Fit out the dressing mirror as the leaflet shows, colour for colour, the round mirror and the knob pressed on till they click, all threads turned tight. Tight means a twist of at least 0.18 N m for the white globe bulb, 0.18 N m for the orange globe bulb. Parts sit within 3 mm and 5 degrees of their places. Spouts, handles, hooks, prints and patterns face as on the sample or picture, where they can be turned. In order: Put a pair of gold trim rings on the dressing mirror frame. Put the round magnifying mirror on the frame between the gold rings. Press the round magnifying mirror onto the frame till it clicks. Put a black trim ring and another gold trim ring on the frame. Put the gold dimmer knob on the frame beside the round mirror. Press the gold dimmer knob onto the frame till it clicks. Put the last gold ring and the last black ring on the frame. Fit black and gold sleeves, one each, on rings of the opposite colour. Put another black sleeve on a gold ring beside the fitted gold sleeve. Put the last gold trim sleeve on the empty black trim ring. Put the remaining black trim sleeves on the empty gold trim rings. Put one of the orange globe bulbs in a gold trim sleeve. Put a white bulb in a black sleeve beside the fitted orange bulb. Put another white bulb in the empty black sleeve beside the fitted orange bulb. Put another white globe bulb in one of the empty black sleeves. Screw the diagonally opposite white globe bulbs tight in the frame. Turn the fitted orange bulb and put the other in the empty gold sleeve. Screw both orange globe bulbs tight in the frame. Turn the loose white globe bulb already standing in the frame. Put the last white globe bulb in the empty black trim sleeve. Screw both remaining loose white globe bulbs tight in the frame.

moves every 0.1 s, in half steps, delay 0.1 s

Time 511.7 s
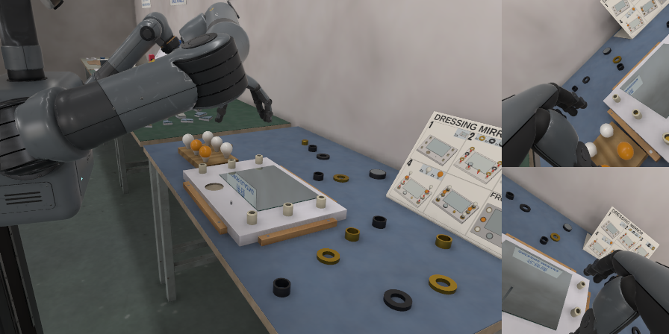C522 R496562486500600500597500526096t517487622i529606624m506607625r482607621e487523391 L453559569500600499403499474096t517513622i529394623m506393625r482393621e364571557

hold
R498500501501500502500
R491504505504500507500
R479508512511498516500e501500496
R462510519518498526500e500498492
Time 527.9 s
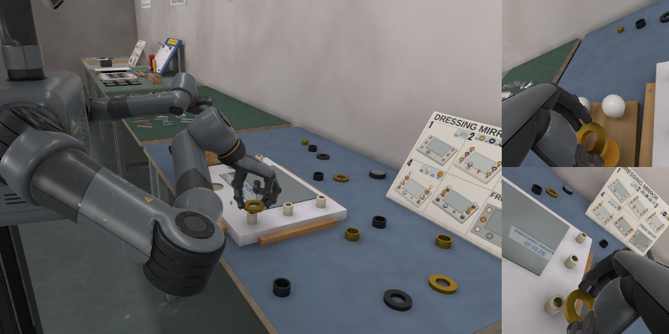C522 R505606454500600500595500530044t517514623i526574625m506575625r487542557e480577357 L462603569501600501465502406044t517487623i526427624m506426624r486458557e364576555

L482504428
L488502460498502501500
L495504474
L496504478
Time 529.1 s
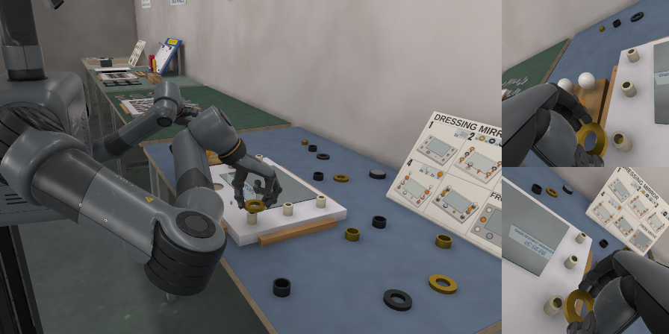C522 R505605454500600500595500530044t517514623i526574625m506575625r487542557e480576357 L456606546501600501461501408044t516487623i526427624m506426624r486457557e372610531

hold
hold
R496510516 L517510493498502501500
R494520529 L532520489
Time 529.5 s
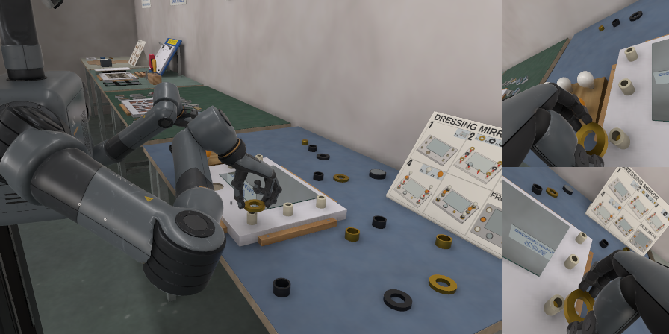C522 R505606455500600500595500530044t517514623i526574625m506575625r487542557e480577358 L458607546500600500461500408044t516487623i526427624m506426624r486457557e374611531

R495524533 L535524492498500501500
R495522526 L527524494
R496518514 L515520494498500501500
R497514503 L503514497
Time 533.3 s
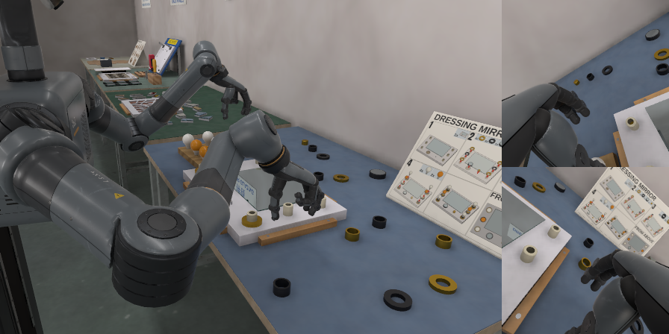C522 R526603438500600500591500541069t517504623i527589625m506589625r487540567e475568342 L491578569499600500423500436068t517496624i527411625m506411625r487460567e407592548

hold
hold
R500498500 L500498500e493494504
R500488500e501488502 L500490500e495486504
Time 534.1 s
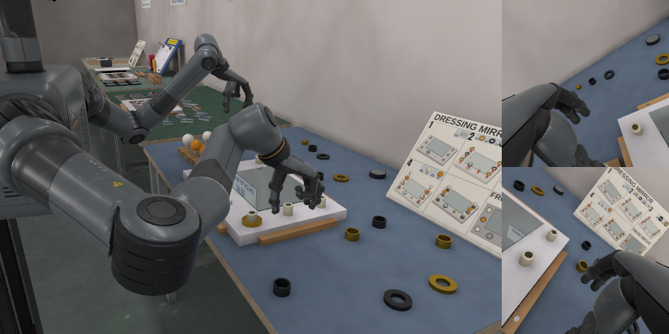C522 R526597439500600500591500541069t517504623i527589625m506589625r487540567e475561342 L491572569500600500423500436068t517496624i527411625m506411625r487460567e406584549

R498452501e500456500 L500450500e504454501
R500458500e500458500 L501458502e500458500
R500460500e500458500 L500460500e498460501
R500460500e500460500 L500460500e500460500
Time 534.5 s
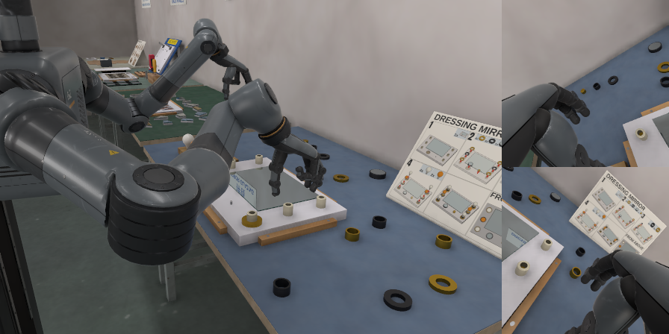C522 R526586439500600500591500541069t517504623i527589625m506589625r487540567e475551342 L491561569500600500423500436068t517496624i527411625m506411625r487460567e407575549

R500458500e500460500 L500458500e500460500
R500460500e500460500 L500462500e498460499
R500458500e500458500 L499460498e498460501
R500460500e500460500 L499458498e500460500
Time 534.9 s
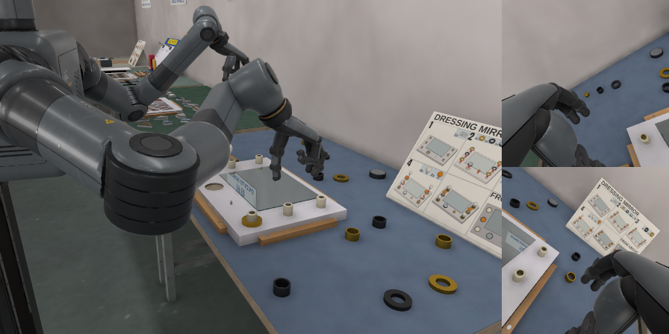C522 R526577439500600500591500541069t517504623i527589625m506589625r487540567e475542342 L491553569500600500423500436068t517496624i527411625m506411625r487460567e407566549

R500462500e500460500 L500460500e500460500
R499460498e500460500 L500460500e500460500
R499460498e500460500 L500462500e500462500
R498464501e500462500 L498462501e499464498
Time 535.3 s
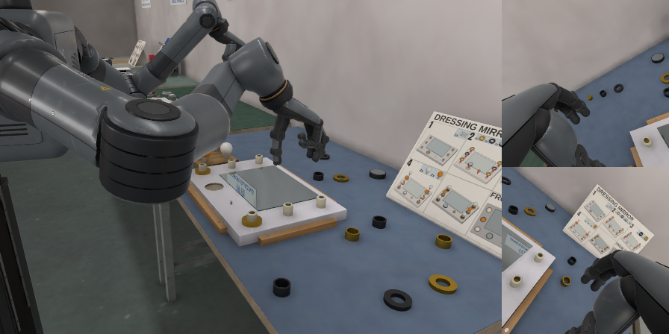C522 R526568439500600500591500540069t517504623i527589625m506589625r487540567e475533342 L491543569500600500423500436068t517496624i527411625m506411625r487460567e407557549

R500466500e500464500 L498466501e498464499
R500474500e498468501 L500474500e493468498
R500488500e498482501 L500488500e495482497
Le498496499
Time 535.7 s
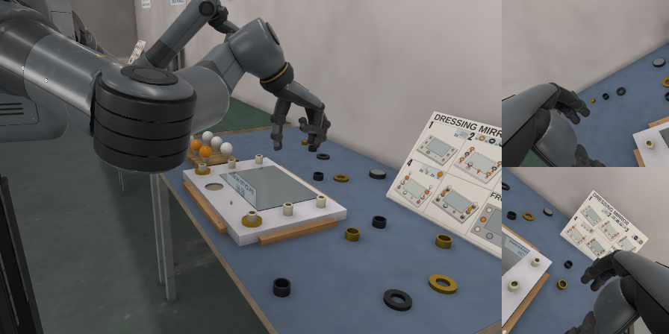C522 R526562439500600500591500541069t517504623i527589625m506589625r487540567e475527342 L491537569500600500423500436068t517496624i527411625m506411625r487460567e406550548

R500500500
hold
hold
hold
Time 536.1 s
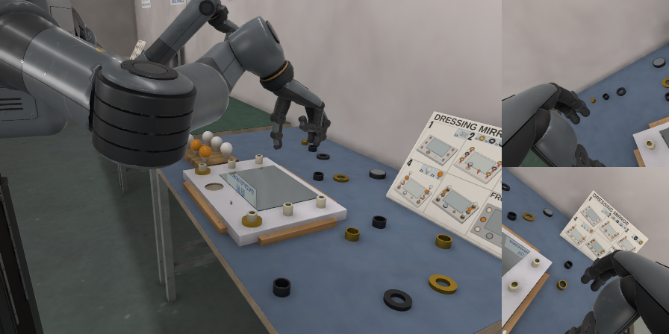C522 R526562439500600500591500540069t517504623i527589625m506589625r487540567e475527342 L491537569500600500423500436068t517496624i527411625m506411625r487460567e406551548

B504500502
B513500506
B525500513
B537501519
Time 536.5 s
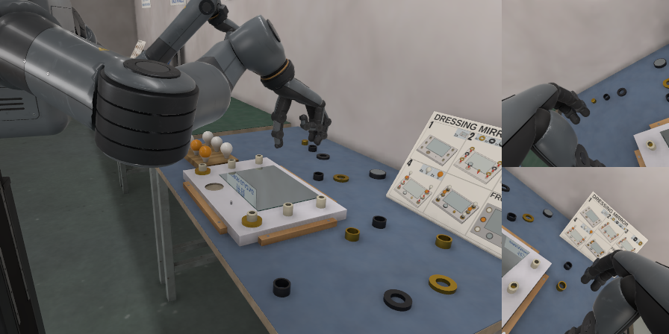C522 R528561441501600500591499541069t517504623i527589625m506589625r487540567e481527345 L492536571500600500424501435068t517496624i527411625m506411625r487460567e409551550

B547501524
B554501527
L503502503 B558502528
R498498501 B560502530
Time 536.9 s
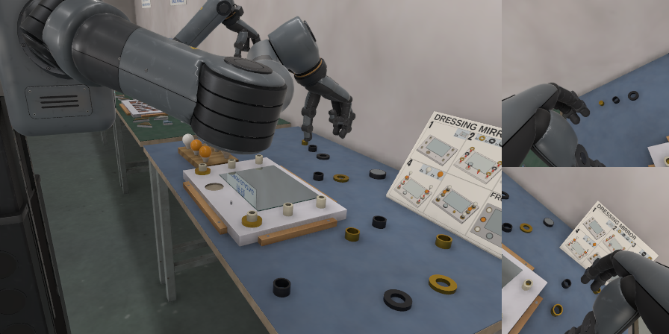C522 R549562458500600500588500548069t517504623i527589625m506589625r487540567e510527360 L503537585500600500429500430068t517496624i527411625m506411625r487460567e421551559

B558502528
B554501524
B547501521
B537501517
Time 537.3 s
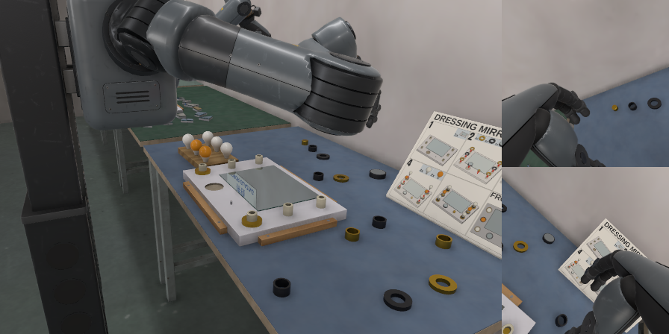C522 R570562480500600500583500555069t517504624i527589625m506589625r487540567e538527377 L513537602500600500435500424068t517496624i527411625m506411625r487460567e434551568

R495496495 L495496495 B525500513
B513500506
B504500506
B502500516
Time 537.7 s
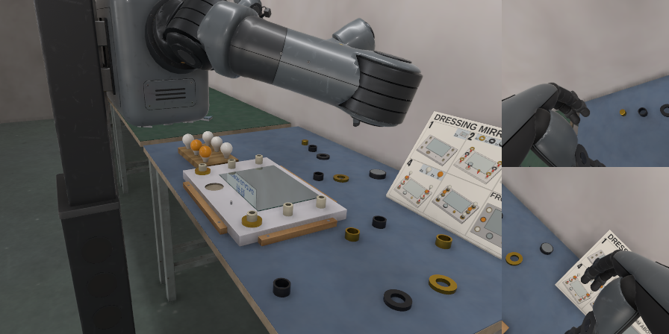C522 R577562488500600500582500558069t517504624i527589625m506589625r487540567e546527383 L517538609500600500437500422068t517496624i527411625m506411625r487460567e437551571

B505500532
R502500506 L499502504 B509501547
R503504510 L501506510 B512501559
R500502508 B514501566
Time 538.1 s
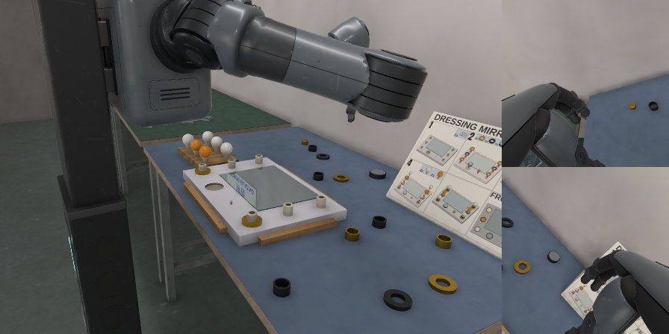C522 R575562503500600501575500566069t517504624i527589625m506589625r487540567e557527400 L502537617500600500446500416068t517496624i527411625m506411625r487460567e425551572

B515501569
B514501571
B513501568
L498498499 B513501563
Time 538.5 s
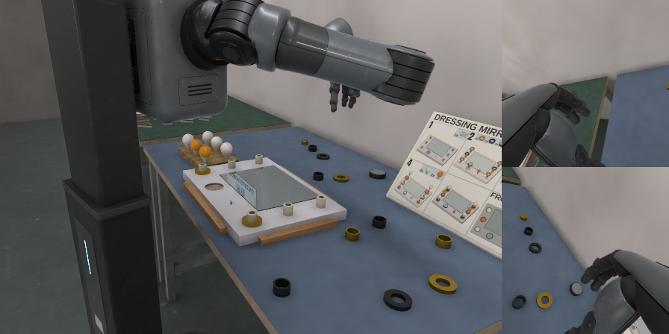C522 R566562535500600500559500581069t517504624i527589625m506589625r487540567e571527430 L471537631500600500465500406068t517496624i527411625m506411625r487460567e405551570

B511501553
L502500499 B508501540
L503498497 B505500525
L503496495 B502500510
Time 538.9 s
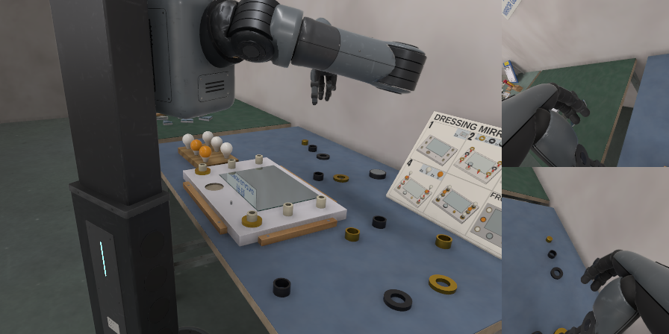C522 R555562556500600500546500589069t517504624i527589625m506589625r487540567e576527449 L447537637500600500479500402068t517496624i527411625m506411625r487460567e393551567

R504498493 L505496495
hold
hold
hold
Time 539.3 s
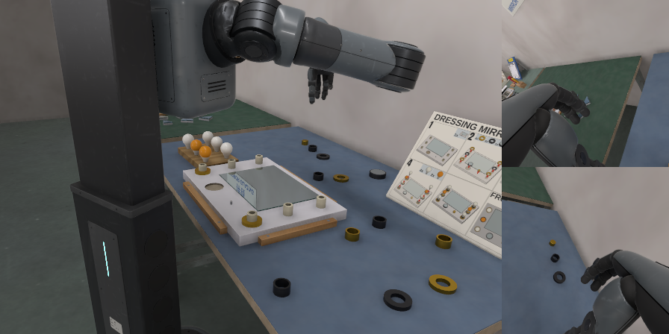C522 R556562556500600500546500589069t517504624i527589625m506589625r487540567e576527449 L447537636500600500480500402068t517496624i527411625m506411625r487460567e393551567

L499502502
R498500501
hold
hold
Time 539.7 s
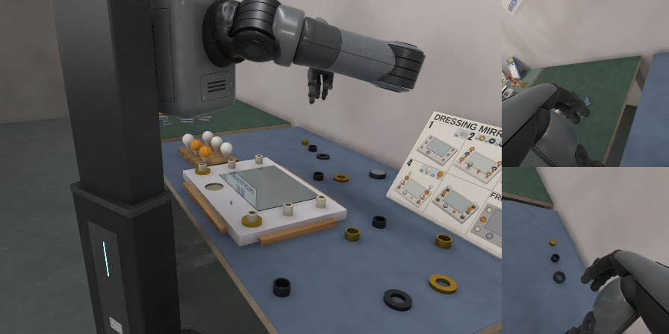C522 R555562556500600500546500589069t517504624i527589625m506589625r487540567e576527449 L446537636500600500480500402068t517496624i527411625m506411625r487460567e393551567

hold
R519508501500502500500t500498500i500502500m500502500
R537518500t500496500i500505500m500505500
R558538498500504500500
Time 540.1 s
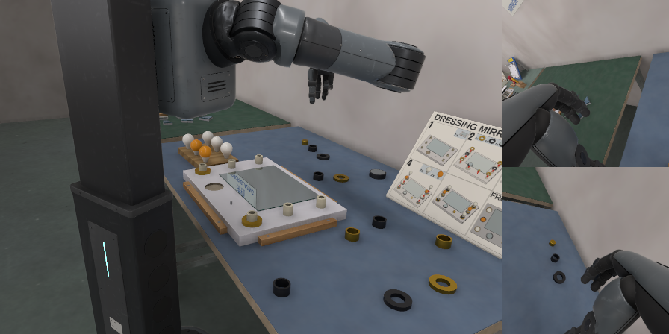C522 R558563557500600500546500589071t517503624i528590625m506590625r487540567e576527448 L446537636500600500480500402068t517496624i527411625m506411625r487460567e393551567

R570556499500506500500t500497500
R579570498500508500500
R581574500502508499500
R577572499502508499500
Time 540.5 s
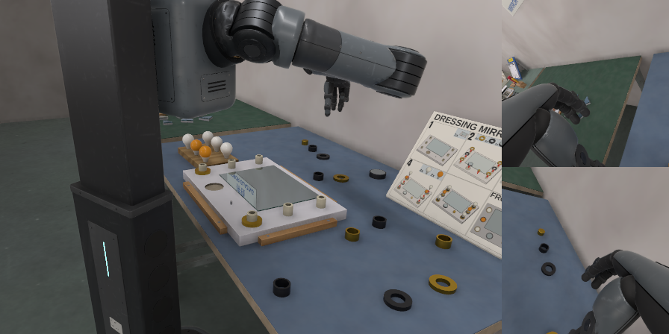C522 R574576556500600500551500586078t517499624i528594625m506594625r487540567e575531444 L446537636500600500480500402068t517496624i527411625m506411625r487460567e393551567

R579574498500508500500
R579574500500508500500
R579574498501508498500e495516510
R579574498501506498500e494516514
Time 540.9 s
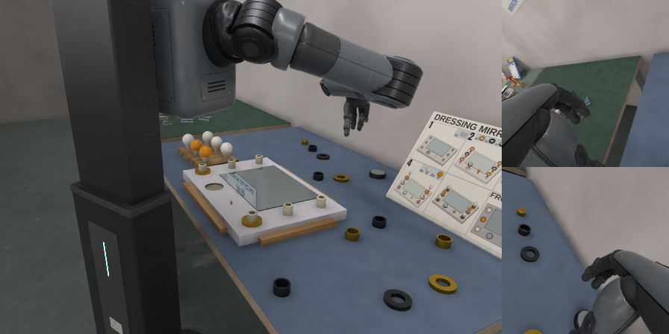C522 R591592556499600500556500583078t517499624i528594625m506594625r487540567e573535446 L446537636500600500480500402068t517496624i527411625m506411625r487460567e393551567

R579572500502506499500
R573572500502508499500
R566568500499508498500
R552558500499506498500
